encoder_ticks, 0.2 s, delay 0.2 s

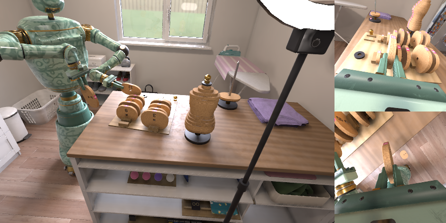R joints 102 39 -101 117 107 -85 -75, 445 -112 995, 17 14 -98, 2 -99 -14, 15. L joints 79 19 -116 110 53 -140 -6, 515 119 936, 91 31 -28, 31 -95 -2, 15. Torso joints 341. Base. Camera 1346 -668 1443, -43 73 -53, 85 53 5
3210,2487,902,3384,3262,1076,1193,15,2944,2263,733,3295,2647,456,1976,15,341,0,0,2048

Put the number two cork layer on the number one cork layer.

3211,2488,902,3385,3262,1076,1194,0,3045,2325,770,3422,2749,622,1811,0,341,0,0,2048
